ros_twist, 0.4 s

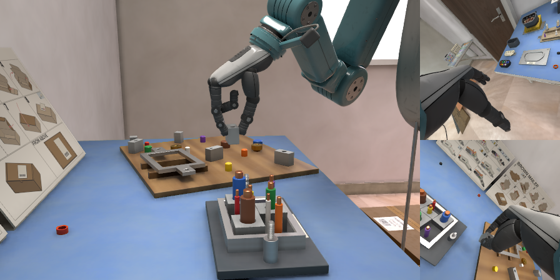R 381 -286 128, 0 0 -100, 90 -43 0, 5, tips 15 33 124, 15 61 126, 7 44 64. L 373 499 248, 0 0 -100, -86 -50 0, 96, tips 15 12 123, 21 -106 124, 4 -106 125. Base. Camera 756 279 267, -49 -84 -23, -86 51 -2

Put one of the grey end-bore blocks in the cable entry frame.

right_twist: {linear: {x: 0.157, y: 0.254, z: 0.020}, angular: {x: -0.01, y: 0.01, z: -0.01}}
right_gripper: {position: 0.000}
right_thumb: {thumb_x: 0.000, thumb_y: 0.000, thumb_z: 0.000}
right_index: {index_x: 0.000, index_y: 0.000, index_z: 0.000}
right_middle: {middle_x: 0.000, middle_y: 0.000, middle_z: 0.000}
left_twist: {linear: {x: 0.000, y: 0.000, z: 0.000}, angular: {x: 0.00, y: 0.00, z: 0.00}}
left_gripper: {position: 0.096}
left_thumb: {thumb_x: 0.000, thumb_y: 0.000, thumb_z: 0.000}
left_index: {index_x: 0.000, index_y: 0.000, index_z: 0.000}
left_middle: {middle_x: 0.000, middle_y: 0.000, middle_z: 0.000}
cmd_vel: {linear: {x: 0.000, y: 0.000}, angular: {z: 0.000}}
